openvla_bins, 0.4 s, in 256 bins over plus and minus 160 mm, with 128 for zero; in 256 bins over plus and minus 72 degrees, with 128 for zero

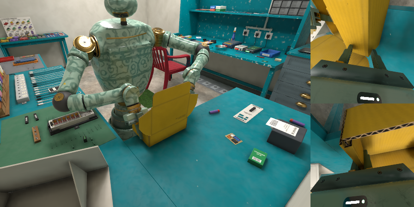R -58 150 795, 29 95 12, 81 -31 50, 9. L 132 44 859, -29 93 -22, 81 36 47, 55. Base. Camera 578, -1 -85 -53

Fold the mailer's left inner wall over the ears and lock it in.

128 128 128 128 128 128 0 122 145 135 133 129 98 128 128 128 128
